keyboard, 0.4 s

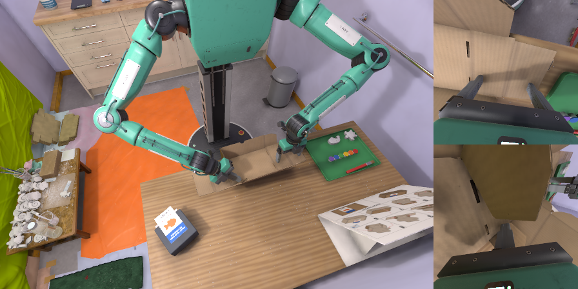R 66 874 379, 77 63 -10, 62 -70 35, 0. L 312 881 492, 4 99 -12, 95 0 32, 100. Base. Camera 896, -3 84 54, 100 3 0

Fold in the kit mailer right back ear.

R> a33 r11 w12 i6 q3 j2
